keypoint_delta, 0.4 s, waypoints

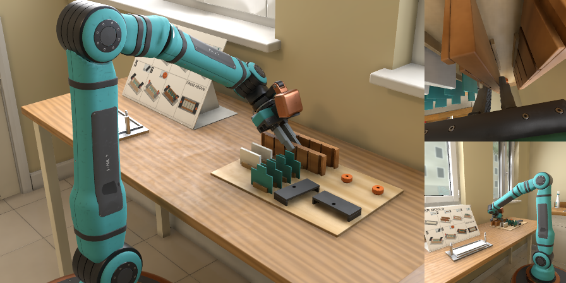R 200 720 1458, 51 66 -55, 74 0 68, 16. Camera 1561, -1 43 90, 100 3 0

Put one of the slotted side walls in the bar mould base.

R500486500511501511489501490
